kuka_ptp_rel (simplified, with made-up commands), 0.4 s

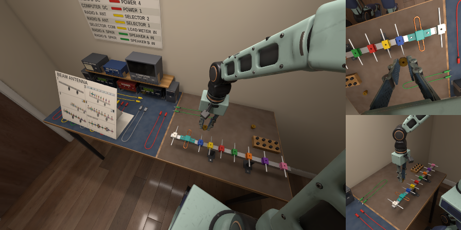R joints -14 13 25 120 -8 48 29, 347 232 177, 1 -1 -100, -26 96 -1, 22. Torso joints 346. Head 33 52. Camera -16 176 676, 52 34 -78, 55 -84 0

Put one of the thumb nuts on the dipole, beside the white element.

PTP_REL {A1 -9.65, A2 1.24, A3 3.22, A4 0.83, A5 -1.80, A6 -1.58, A7 14.09}
GRIP(14.6)
